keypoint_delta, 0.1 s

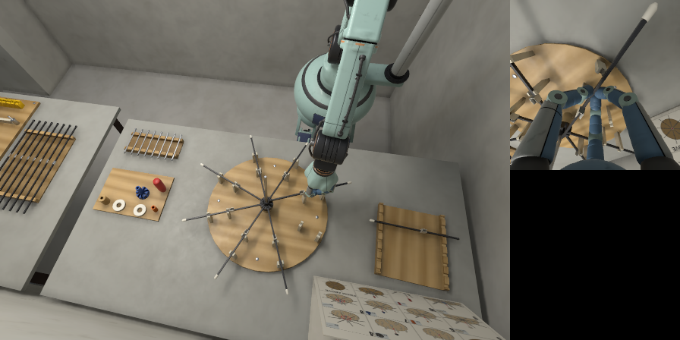R 152 834 370, 0 100 -1, 20 -1 -98, 1, tips 0 -11 146, 5 5 146, -6 5 145. Base. Camera 929, -5 88 47, 100 5 0

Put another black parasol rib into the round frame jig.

R501500500497501505499501495t500517491i482488486m517489488 B500500500
